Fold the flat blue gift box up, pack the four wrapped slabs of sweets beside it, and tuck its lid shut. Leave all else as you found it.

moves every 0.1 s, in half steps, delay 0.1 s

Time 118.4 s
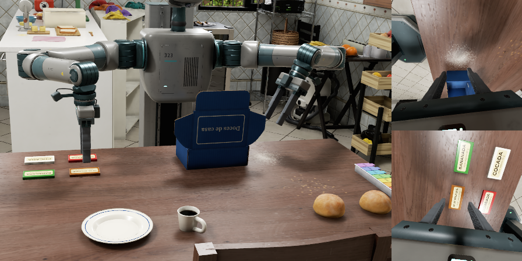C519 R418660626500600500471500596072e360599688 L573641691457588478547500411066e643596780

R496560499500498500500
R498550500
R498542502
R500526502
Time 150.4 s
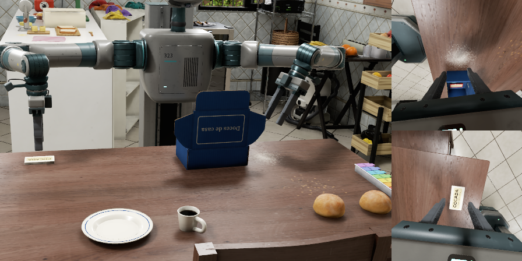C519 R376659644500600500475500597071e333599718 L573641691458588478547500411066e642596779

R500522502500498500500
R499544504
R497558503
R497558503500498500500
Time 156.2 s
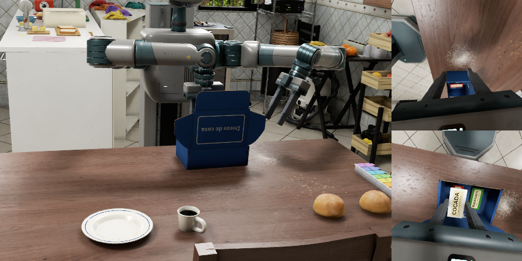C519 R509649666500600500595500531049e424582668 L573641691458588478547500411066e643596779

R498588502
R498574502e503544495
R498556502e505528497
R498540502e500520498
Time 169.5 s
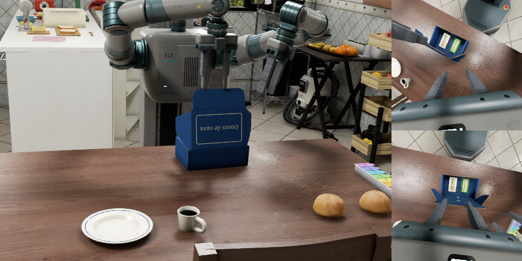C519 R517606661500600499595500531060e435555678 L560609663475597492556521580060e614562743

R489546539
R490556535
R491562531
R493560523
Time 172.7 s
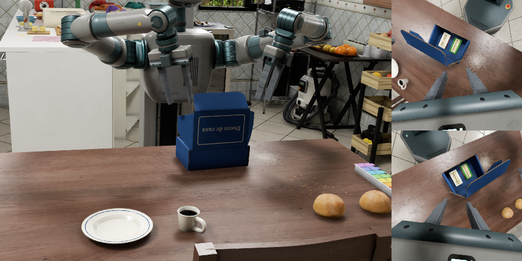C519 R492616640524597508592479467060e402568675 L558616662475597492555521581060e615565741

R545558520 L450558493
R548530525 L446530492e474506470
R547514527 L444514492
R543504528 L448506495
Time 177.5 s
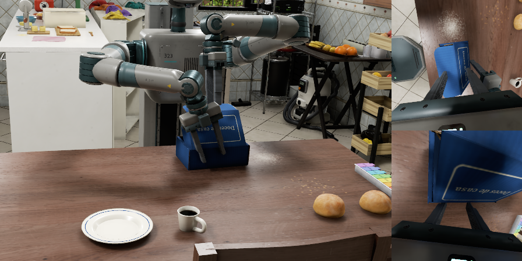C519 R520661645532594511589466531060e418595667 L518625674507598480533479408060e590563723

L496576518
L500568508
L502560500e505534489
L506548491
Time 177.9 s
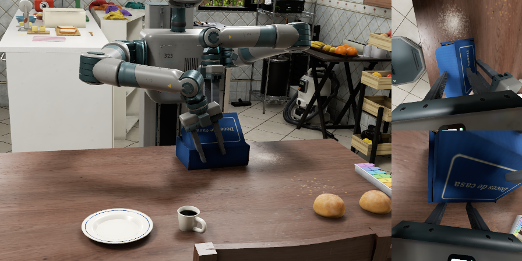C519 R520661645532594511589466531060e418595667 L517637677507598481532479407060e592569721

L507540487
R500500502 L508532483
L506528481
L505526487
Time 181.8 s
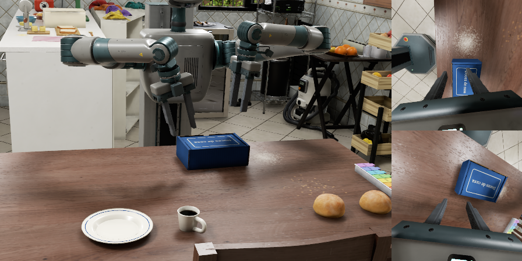C519 R492635637525596509584474547060e400581671 L544629687490599497548502412060e617573740

R420464517490472506500e451480520 L581486532498486516500
R455480510e477490509
R481492504e495494503
Re502502498
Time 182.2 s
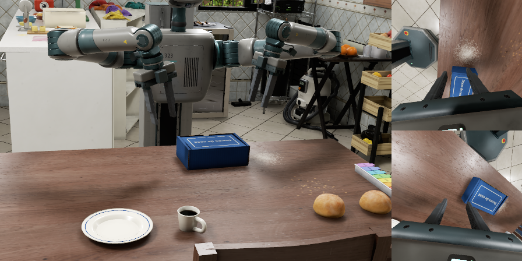C519 R478629640521598507576480562060e390578675 L559626693481598493555505417060e630578756

hold
L500496502
hold
hold
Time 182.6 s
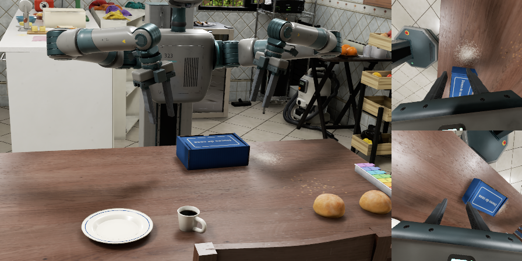C519 R477629640520598507575480563060e389578675 L559626693480598494555506417060e630578757

hold
hold
hold
hold
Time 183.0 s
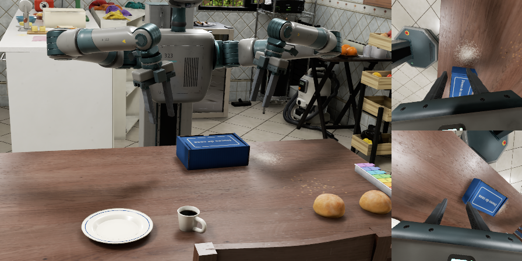C519 R477629640520598507575480563060e390578675 L559626693481598494555506417060e630578757

hold
hold
hold
hold
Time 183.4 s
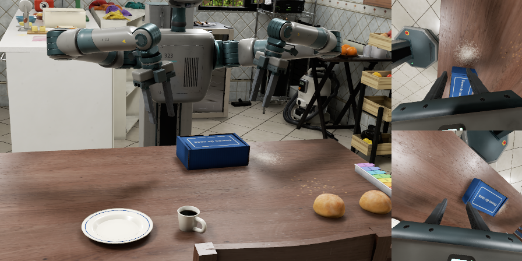C519 R477629640520598507575480562060e390578675 L559626693481598494555506417060e630578757

done
